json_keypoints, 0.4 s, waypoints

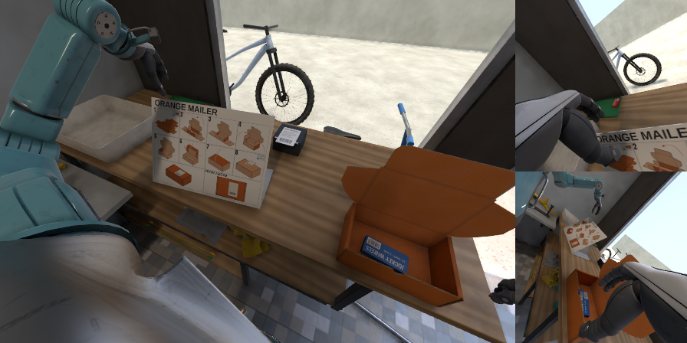R 396 -242 202, 12 27 -95, 40 87 30, 73, tips 15 3 124, 21 91 125, 4 91 126. L 412 606 334, 23 2 -97, -62 -77 -16, 60, tips 15 -9 125, 21 -84 125, 4 -85 125. Base. Head 38 46. Camera 135 48 555, 55 43 -72, 61 -79 0
{"right": {"points": [381.2, -274.0, 316.3, 377.1, -281.9, 187.8, 414.9, -201.1, 215.6], "thumb": [15.1, 2.5, 124.4], "index": [21.3, 91.3, 124.9], "middle": [4.2, 90.8, 125.8]}, "left": {"points": [384.5, 603.9, 450.5, 387.2, 575.1, 327.3, 436.9, 636.7, 340.0], "thumb": [15.1, -9.4, 124.5], "index": [21.4, -84.2, 125.4], "middle": [4.5, -84.8, 125.1]}, "base": [0.0, 0.0, 0.000], "head": [0.661, 0.805]}

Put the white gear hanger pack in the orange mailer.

{"right": {"points": [381.4, -273.1, 316.6, 377.2, -281.3, 188.1, 414.9, -200.5, 215.7], "thumb": [15.2, 2.5, 124.4], "index": [20.9, 90.6, 125.1], "middle": [4.2, 90.9, 125.8]}, "left": {"points": [384.6, 605.1, 449.7, 387.5, 576.1, 326.6, 437.0, 637.5, 339.3], "thumb": [14.4, -9.4, 124.5], "index": [21.4, -83.5, 125.4], "middle": [4.5, -84.7, 125.1]}, "base": [-23.8, 123.1, -0.121], "head": [0.658, 0.805]}
